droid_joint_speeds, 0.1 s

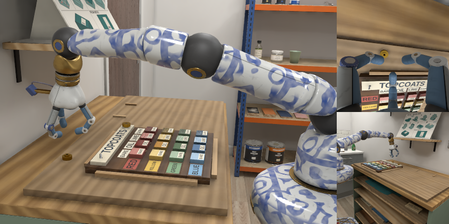R joints -18 65 -54 42 40 77 96, 725 -36 90, 14 -17 -97, -35 -93 11, 42, tips 0 -29 133, 25 14 133, -25 14 133. Torso joints 543. Base. Camera 338 812 418, 12 -95 -28, -99 -14 3

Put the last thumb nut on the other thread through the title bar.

[0.02, 0.05, 0.02, -0.05, 0.01, -0.01, 0.02, 0.70, 0.000, 0.000, 0.000, 0.000, 0.000, 0.000, 0.000, 0.000, 0.000, 0.000, 0.000, 0.000, 0.00]
